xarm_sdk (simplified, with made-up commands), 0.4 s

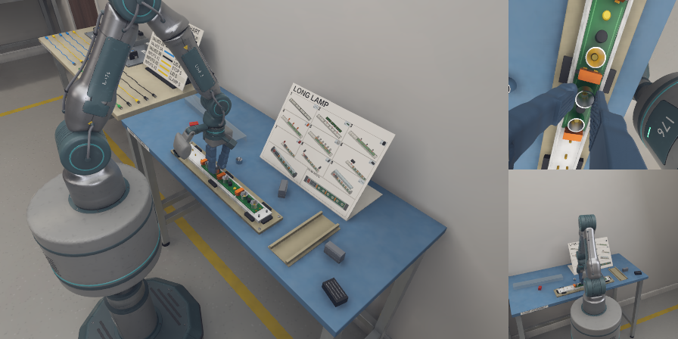R 385 -91 54, -11 1 -99, -99 6 11, 24. Base. Camera -176 -889 853, 53 56 -64, 73 -68 1
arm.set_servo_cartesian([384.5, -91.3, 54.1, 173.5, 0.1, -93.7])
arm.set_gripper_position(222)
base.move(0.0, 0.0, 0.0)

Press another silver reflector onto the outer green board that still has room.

arm.set_servo_cartesian([385.7, -89.9, 47.1, 173.5, 0.0, -93.7])
arm.set_gripper_position(3)
base.move(0.0, 0.2, 0.0)
